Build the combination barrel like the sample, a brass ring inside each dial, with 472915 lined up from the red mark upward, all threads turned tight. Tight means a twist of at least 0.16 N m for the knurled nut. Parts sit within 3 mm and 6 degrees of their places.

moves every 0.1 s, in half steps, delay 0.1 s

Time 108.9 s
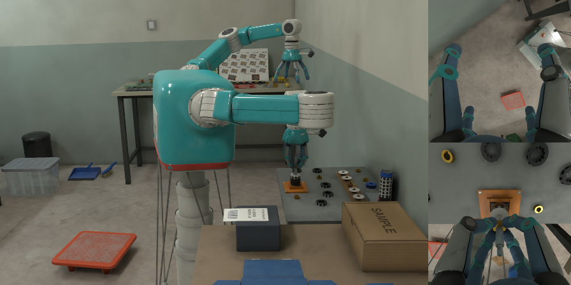C516 R562623609500600500425500434013t500486622i514500622m500512623r487500622e563562537 L580570739501600500519500402126t500573623i573500623m500427623r427500623e517530773

R497522499
R498510501
Ri488499494m500487493r511499495
hold
hold
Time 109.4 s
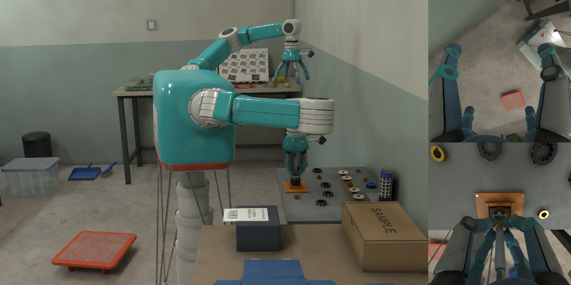C516 R562629609500600500425500434013t500486622i514500622m500512623r487500622e563565538 L580570739500600500519500402126t500573623i573500623m500427623r427500623e517530773

R497498499t500504499i494500498m500493497r505500498
Rt500501500i499500500m500499500r500500499
Rt500499500i501500500m500502500r499500500
R500494500t500497500i503500500m500503500r497500500
R500480500t500496500i504500500m500504500r496500500
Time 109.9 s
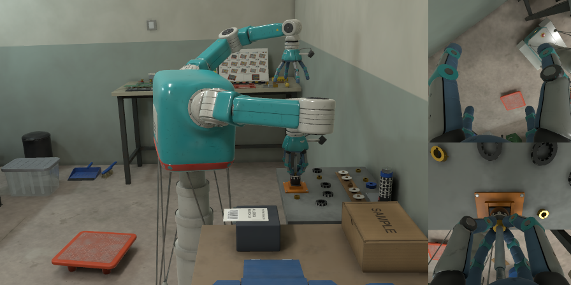C516 R562629609500600500425500434016t500484623i515500623m500514623r486500623e563565537 L580570739500600500519500402126t500573623i573500623m500427623r427500623e517530773

R498458501t500492500i508500500m500510500r492500500
R498424501t500487500i513500500m500515500r486500500
R501402497
R516412487i508500500m500509500r491500500
R534444471
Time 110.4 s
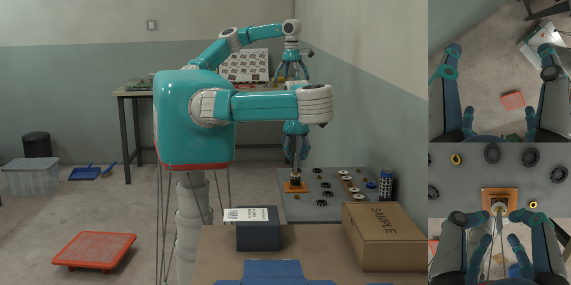C516 R563612609500600500425500434043t500471623i528500623m500528623r473500623e562557537 L580570739500600500519500402126t500573623i573500623m500427623r427500623e517530773

R560488452
R580524437
R579558435
R568580444e486528482
R543590463
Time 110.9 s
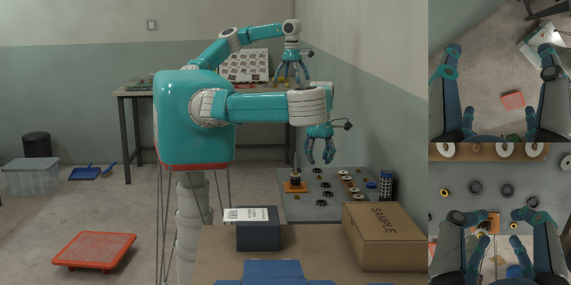C516 R581617595499600500425500434048t500470623i530500623m500531623r470500623e555557529 L580570739500600500519500402126t500573623i573500623m500427623r427500623e517530773

R522586480
R508566493
R499540498
R498516501
hold
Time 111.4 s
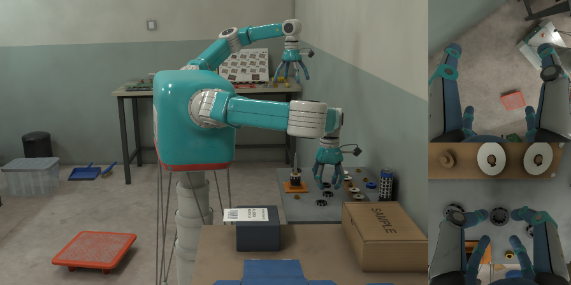C516 R586634592500600500425500434048t500470623i530500623m500531623r470500623e555565528 L580570739501600500519500402126t500573623i573500623m500427623r427500623e517530773

R498498501
hold
R498500501t500502500i498500500m500498500r502500500
R500512500t500503499i495500499m500495499r504500499
R500524500t500502500i498500500m500498500r502500500
R499526498t500503499i496500499m500496499r503500499
R497520499t500500501i501500501m500500501r500500501
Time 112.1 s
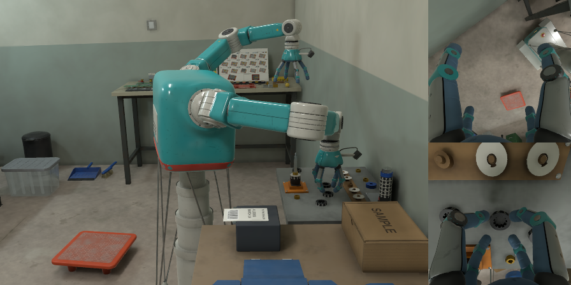C516 R586638592500600500425500434042t500472623i527500622m500528623r472500622e555567529 L580570739500600500519500402126t500573623i573500623m500427623r427500623e517530773

R497512499
Rr499500501
R500500500m500501500
hold
Rt500499500
hold
Rt500504500i495500500m500495500r504500500
Rt500505500r505500500
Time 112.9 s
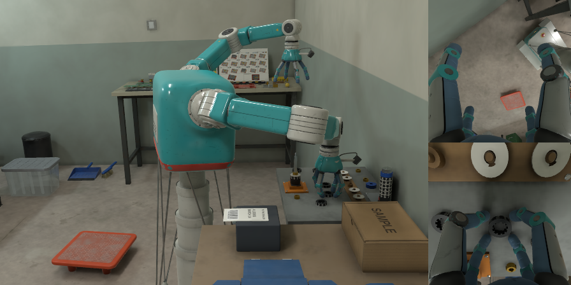C516 R586641592500600500425500434042t500472623i528500623m500528623r472500623e556569529 L580570739500600500519500402126t500573623i573500623m500427623r427500623e517530773

Rt500505500i495500500m500495500
Rt500505500i494500500m500494500r505500500
Rt500501499i498500499m500498499r501500499
Rt500505498i493500497m500493497r506500498
Rt500508497i489500495m500488495r511500496
Rt500509497i487500495m500487495r513500495
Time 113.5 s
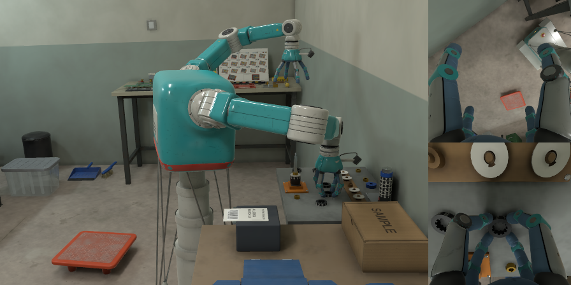C516 R586641592500600500425500434032t500478623i523500623m500523623r477500623e556569529 L580570739500600500519500402126t500573623i573500623m500427623r427500623e517530773

R497496499
R497484499t500509496
R498466501
R495436504500502500500
R489410509500504500500
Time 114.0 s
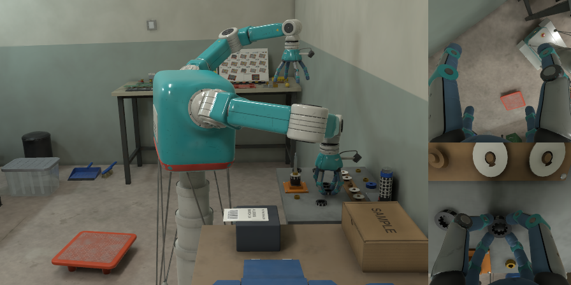C516 R586638592500600500425500434029t500479623i521500623m500521623r479500622e555567529 L580570739500600500519500402126t500573623i573500623m500427623r427500623e517530773

R477388518500508500500
R464380528500512500500e498444505
R448388541500512500500e505448511
R432410551500512500500e513458521
R423454560500512500500
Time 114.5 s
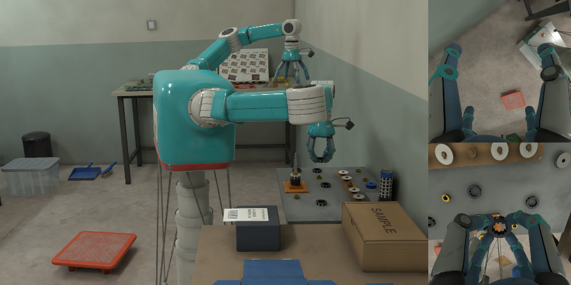C516 R578611598500600500420500440029t500479623i521500623m500521623r479500622e555555529 L580570739500600500519500402126t500573623i573500623m500427623r427500623e517530773

R423494560500510500500
R446526542501508502500
R473548520501508502500
R491560504
R496562502500504500500
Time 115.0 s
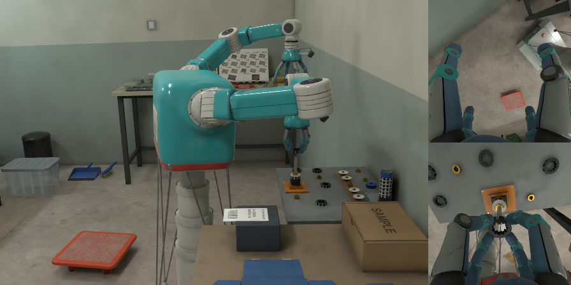C516 R563609609500600500416500446029t500479623i521500623m500521623r479500622e561555537 L580570740500600500519500402126t500573623i573500623m500427623r427500623e517530773

R498556501
R498546501
R497532499
R497520499
hold
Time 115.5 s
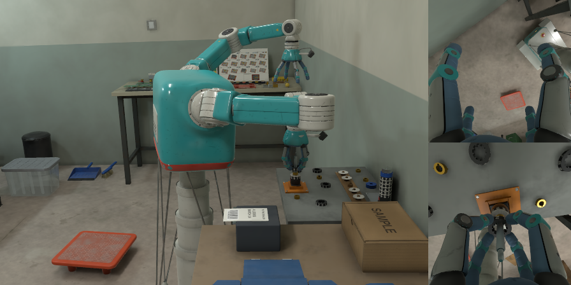C516 R563625609500600500414500449029t500479623i521500623m500521623r479500622e563563537 L580570739500600500519500402126t500573623i573500623m500427623r427500623e517530773

hold
R500498500
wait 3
R497498499
R497500499500502500500
R497502499
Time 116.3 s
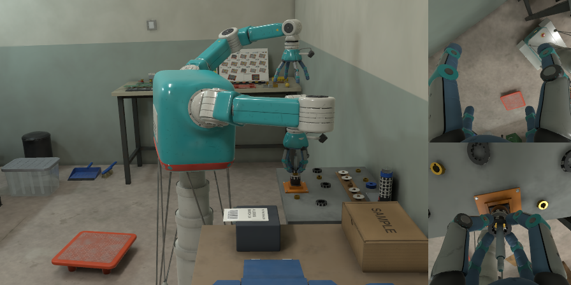C516 R563626609500600500414500449029t500479623i521500623m500521623r479500622e563564537 L580570739500600500519500402126t500573623i573500623m500427623r427500623e517530773

R500504500
R500504500
R497504499
R497504499
R498504501
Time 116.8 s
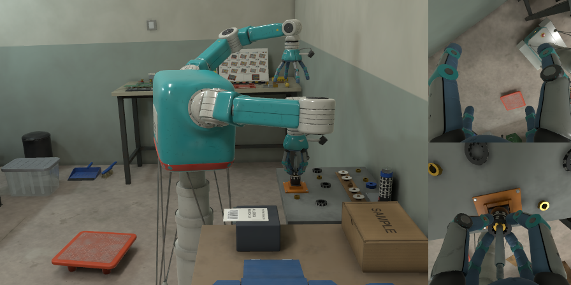C516 R563628609500600500414500449029t500479623i521500623m500521623r479500622e563565537 L580570739500600500519500402126t500573623i573500623m500427623r427500623e517530773

R498502501
hold
hold
R499498498t500506498i491499497m500491497r509499497
R499500498t500502499i497500499m500497499r503500499
R498498501t500499500i501500500m500501500r499500500
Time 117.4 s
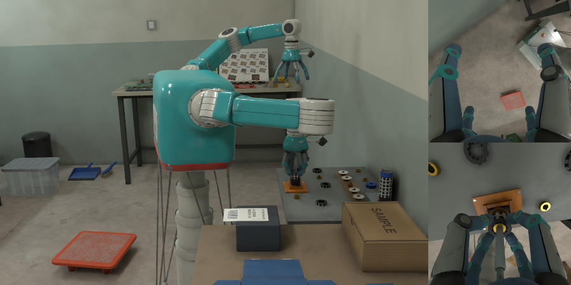C516 R563629609500600500414500449029t500479623i522500623m500522623r479500622e563566537 L580570739500600500519500402126t500573623i573500623m500427623r427500623e517530773

R498494501t500498500i502500500m500502500r498500500
R498478501t500497500i503500500m500503500r497500500e500480500
R499456498t500496500i504500500m500504500r496500500
R498424501500496500500t500493500i506500500m500506500r494500500
R502402499500490500500m500506500r494500500
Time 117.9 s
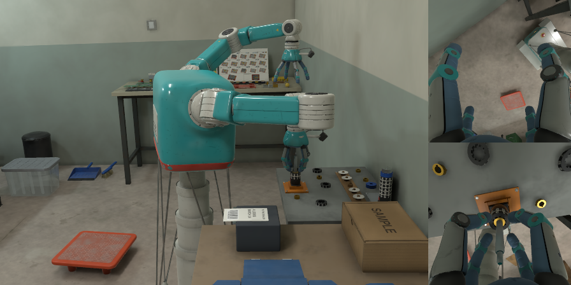C516 R563623609500600500414500449038t500474623i526500623m500526623r475500623e563562537 L580570739500600500519500402126t500573623i573500623m500427623r427500623e517530773

R520412492500474500500i504500500
R543442483500454500500
R570482471500432500500
R591512463500416500500
R596528461500406500500
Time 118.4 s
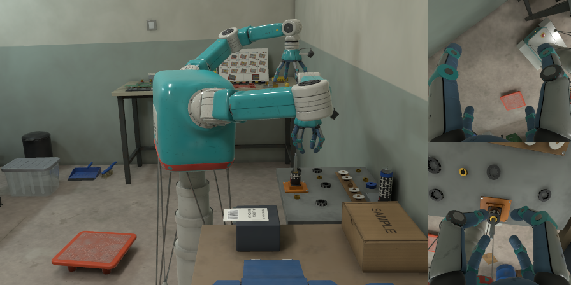C516 R574608605500600500441500419048t500470623i530500623m500531623r470500623e559554535 L580570739501600500519500402126t500573623i573500623m500427623r427500623e517530773

R594532461500402500500
R593538462500402500500e505520502
R594548461500400500500
R583560466499408498500
R561574475499424498500
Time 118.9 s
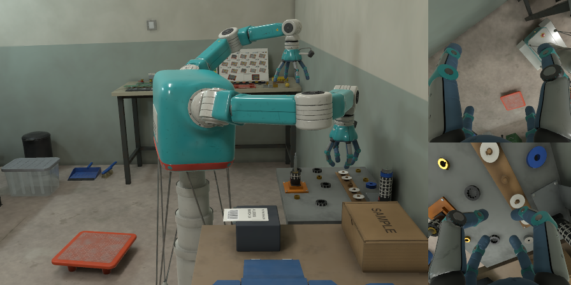C516 R600620595499600500525500403048t500470623i530500623m500531623r470500623e560561535 L580570739501600500519500402126t500573623i573500623m500427623r427500623e517530774

R537568485502448499500
R517548493502476499500
R504526498
R497508499499498498500
hold
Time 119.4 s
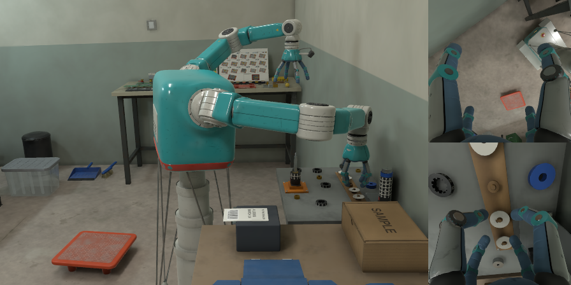C516 R608633593500600500553500415048t500470623i530500623m500531623r470500623e563569537 L580570739500600500519500402126t500573623i573500623m500427623r427500623e517530774

hold
hold
R498512501
R497524499
R497526499
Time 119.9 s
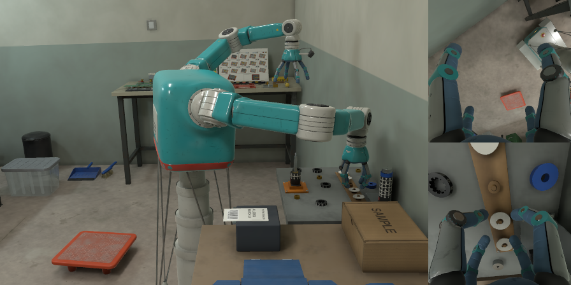C516 R607635593500600500553500415048t500470623i530500623m500531623r470500623e562570537 L580570739500600500519500402126t500573623i573500623m500427623r427500623e517530773

R500518500
R498510501
R497504499
hold
hold
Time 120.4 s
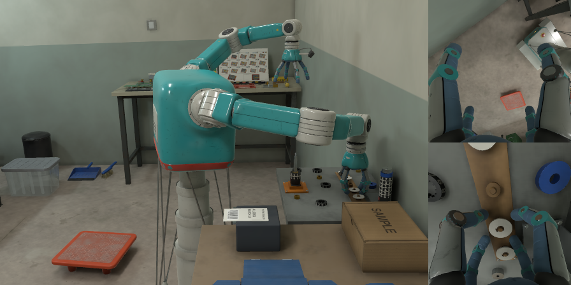C516 R607640593500600500553500415048t500470623i530500623m500531623r470500623e563572537 L580570739500600500519500402126t500573623i573500623m500427623r427500623e517530773

hold
Rt500508500i492500500m500492500r508500500
Rt500502500i497500500m500497500r502500500
Rt500504499i494500499m500494499r506500499
Rt500505500i495500500m500495500r504500500
Rt500504500
Rt500504501i496500501m500496501r503500501
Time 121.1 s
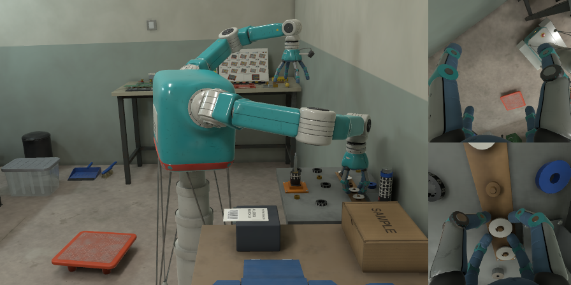C516 R607639593500600500553500415036t500475623i524500623m500525623r475500622e562572537 L580570739500600500519500402126t500573623i573500623m500427623r427500623e517530773

Rt500501500i499500500m500499500r501500500
Rt500503499i495500498m500496498r504500499
R498490501r504500498
R498478501t500504498i494500498m500494498r505500498
R493454503500502500500
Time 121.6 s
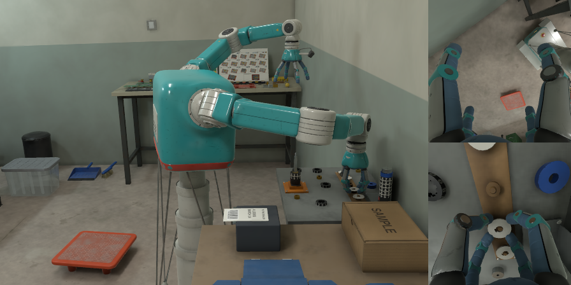C516 R607638593500600500553500415030t500478623i522500623m500522623r478500623e562572537 L580570739500600500519500402126t500573623i573500623m500427623r427500623e517530773

R480430508500506500500t500504499
R459414517500512500500
R434410525500516500500
R414412533500518500500
R403420538500520500500
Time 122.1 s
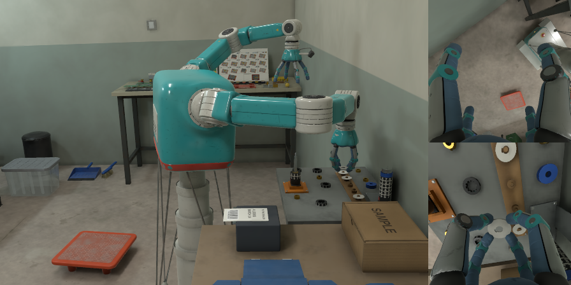C516 R597619597500600500545500411030t500478623i521500623m500522623r478500623e560564534 L580570739500600500519500402126t500573623i573500623m500427623r427500623e517530773

R397434540498520501500e496462500
R393450544501518502500e500468504
R398470542501516502500e505474513
R410490535501514502500e511492517
R436500524500508500500e513502516
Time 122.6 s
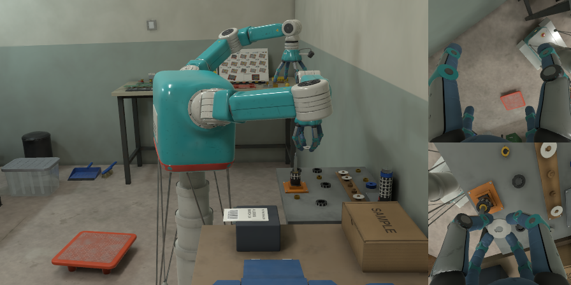C516 R570606607500600500530500405030t500478623i521500623m500522623r478500623e559554535 L580570739500600500519500402126t500573623i573500623m500427623r427500623e517530773

R464508513e509502511
R485508506e505502507
R494502502501500502500e502506499
Re500504500
hold
